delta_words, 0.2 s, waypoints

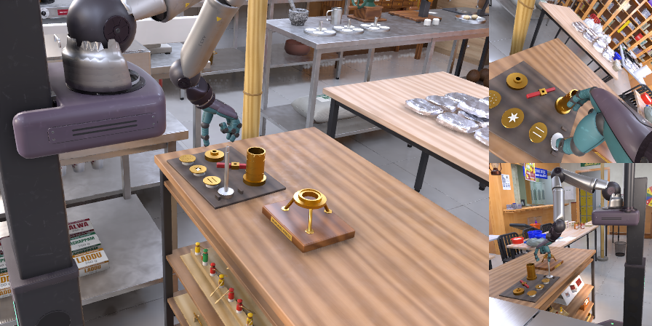R -43 590 1299, 0 100 0, 82 0 57, 63, tips 15 8 124, 24 85 126, 6 86 125, -10 40 66, -22 39 60. Base. Camera 750, 2 45 89, 100 -5 0

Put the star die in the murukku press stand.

R left 64 down 88 away 67 ccw 1 open 1t500500500i500501500m500500500r500500499l500500500 B500500500
